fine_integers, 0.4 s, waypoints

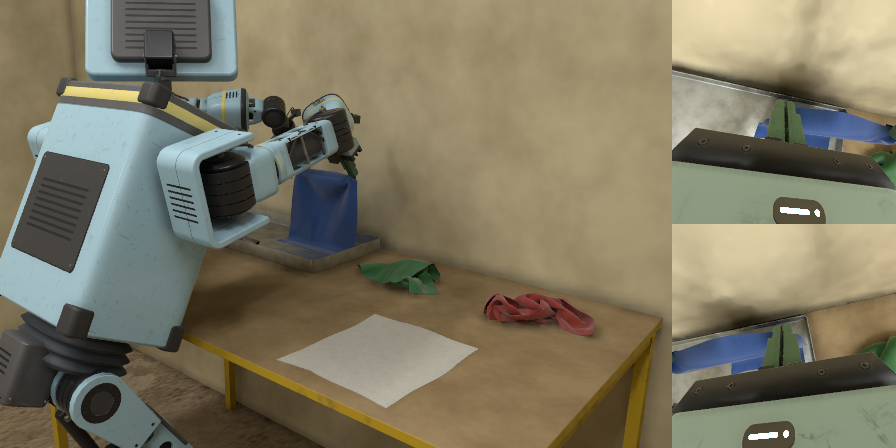R 738 3 1042, 61 1 -79, 1 -100 0, 2. L 736 190 1045, 61 0 -79, 0 -100 1, 2. Base. Camera -660 -1135 1366, 73 63 -26, 65 -76 1
73809,332,104215,-29676,-94,-10173,196,73647,18955,104493,29665,82,10172,200,0,0,0

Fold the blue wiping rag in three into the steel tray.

76014,152,101755,-29550,-4,-10765,0,75899,19193,101758,29511,154,10758,0,-1,6,0
